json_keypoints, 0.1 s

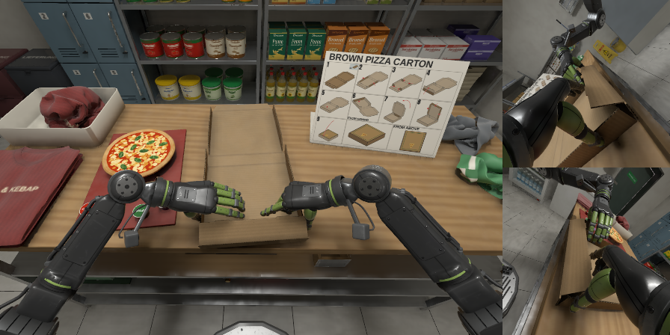R 386 -88 50, 1 24 -97, 21 95 24, 72, tips 14 -12 123, 16 106 124, 6 44 74, -10 40 67, -21 39 59. L 394 79 59, 20 -39 -90, 12 92 -38, 96, tips 17 15 121, 21 -106 124, 4 -106 125, -12 -107 122, -28 -105 102. Base. Head 0 49. Camera 100 0 577, 66 0 -75, 0 -100 0
{"right": {"points": [384.5, -117.6, 166.8, 376.4, -131.9, 39.4, 395.3, -45.0, 61.3], "thumb": [14.4, -11.6, 123.2], "index": [15.6, 106.0, 123.6], "middle": [5.7, 43.9, 74.2], "ring": [-9.7, 39.8, 66.7], "little": [-21.4, 39.4, 59.4]}, "left": {"points": [370.4, 126.5, 166.3, 400.9, 132.4, 36.7, 387.4, 25.9, 80.6], "thumb": [17.3, 15.2, 121.5], "index": [20.8, -106.0, 123.9], "middle": [4.1, -106.4, 125.2], "ring": [-12.2, -106.6, 121.6], "little": [-27.8, -104.7, 102.0]}, "base": [0.0, 0.0, 0.000], "head": [-0.002, 0.850]}

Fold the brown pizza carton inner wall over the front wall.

{"right": {"points": [384.0, -115.3, 164.9, 377.1, -122.4, 39.2, 393.0, -49.1, 57.9], "thumb": [14.6, -5.0, 125.3], "index": [15.5, 105.9, 123.7], "middle": [5.7, 43.9, 74.9], "ring": [-9.8, 39.8, 66.6], "little": [-21.2, 39.5, 59.4]}, "left": {"points": [344.8, 129.1, 159.3, 393.6, 127.8, 36.4, 370.0, 27.4, 78.6], "thumb": [18.9, 8.4, 122.4], "middle": [4.3, -106.1, 126.0], "little": [-28.4, -104.5, 102.1]}, "base": [0.0, -0.1, 0.000], "head": [0.001, 0.848]}
